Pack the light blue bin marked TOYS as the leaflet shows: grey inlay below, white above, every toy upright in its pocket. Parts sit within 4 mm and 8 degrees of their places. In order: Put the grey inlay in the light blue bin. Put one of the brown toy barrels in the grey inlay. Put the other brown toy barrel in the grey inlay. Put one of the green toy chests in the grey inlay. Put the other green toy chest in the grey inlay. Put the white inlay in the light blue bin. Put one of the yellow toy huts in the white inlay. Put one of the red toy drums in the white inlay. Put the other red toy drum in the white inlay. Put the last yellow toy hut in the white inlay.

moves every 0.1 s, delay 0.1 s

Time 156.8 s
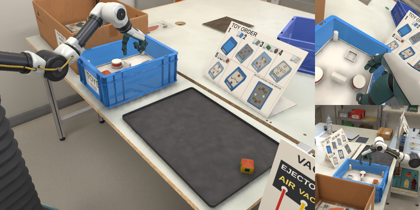C535 R471635542485598510585507553055t515513625i524583626m506583625r490540566l478539559e405619473

R525489451498509501500t500502500i500499500m500499500r500500501l501500500
R524492450498509501500t500507500i500496500m500496500r500501499l500500499
R523495448497509501500t500498500i500499500m499500500r500500501l500500501
R522498448497508501500m500501500
R521499450498508501500i500501500m500501500
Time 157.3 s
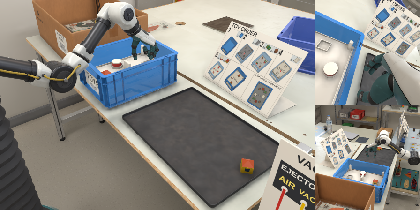C535 R482631520485599509591510540047t515517625i524580626m506580625r490540565l479539559e413622462

R520499453498508501500
R517500458499507501500
R514500464499505501500
R510499472499504500500
R507499480499503500500
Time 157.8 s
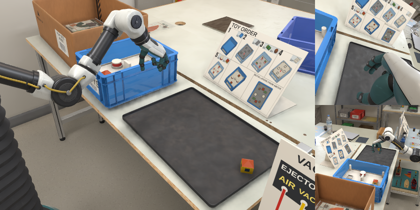C535 R492632496484598508595513528052t515513625i524580626m506581625r490540566l478539560e422624443

R503499488499502500500
hold
hold
hold
hold
